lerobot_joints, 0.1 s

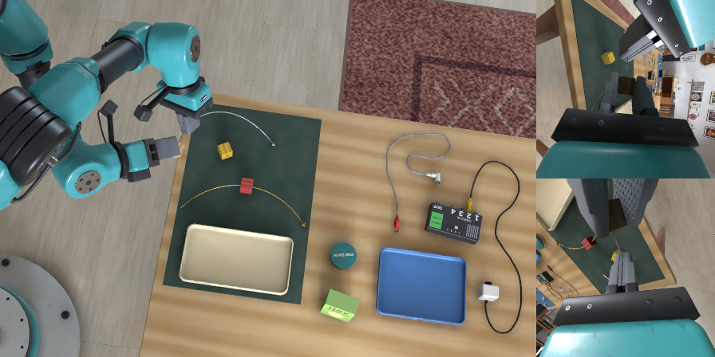R joints -30 69 71 -37 71 20, 689 62 847, -4 -40 -92, -56 77 -31, 0. L joints -13 55 127 -154 72 40, 629 25 859, 91 9 -40, 40 -45 80, 24. Camera 516 -551 2142, 20 32 -93, 92 -39 6
{"right_j1.pos": -30.2, "right_j2.pos": 69.4, "right_j3.pos": 71.5, "right_j4.pos": -37.4, "right_j5.pos": 71.3, "right_j6.pos": 19.9, "right_grip.pos": 0, "left_j1.pos": -12.9, "left_j2.pos": 55.0, "left_j3.pos": 127.3, "left_j4.pos": -153.6, "left_j5.pos": 71.8, "left_j6.pos": 40.5, "left_grip.pos": 26}

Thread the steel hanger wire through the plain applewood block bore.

{"right_j1.pos": -30.8, "right_j2.pos": 67.9, "right_j3.pos": 76.8, "right_j4.pos": -41.9, "right_j5.pos": 69.3, "right_j6.pos": 16.6, "right_grip.pos": 1, "left_j1.pos": -12.9, "left_j2.pos": 55.0, "left_j3.pos": 127.3, "left_j4.pos": -153.6, "left_j5.pos": 71.8, "left_j6.pos": 40.5, "left_grip.pos": 0}
